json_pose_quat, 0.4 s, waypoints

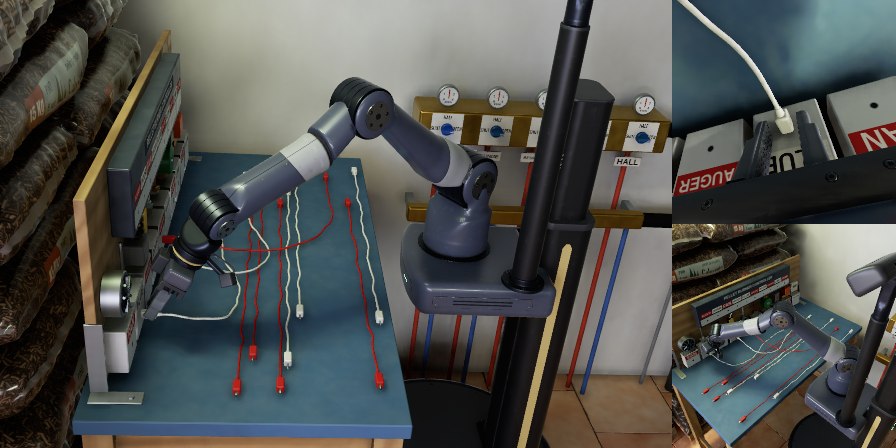R 678 345 66, 50 1 -86, -2 100 0, 28. Base. Camera 447 1559 900, -7 -88 -47, -100 4 6
{"arm": {"position": [0.678, 0.345, 0.066], "rotation": [0.261, -0.007, 0.965, 0.003], "gripper": 0.028}, "base": [0.000, 0.000, 0.000]}

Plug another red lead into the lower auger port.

{"arm": {"position": [0.603, 0.353, 0.129], "rotation": [0.256, -0.224, 0.938, 0.061]}}
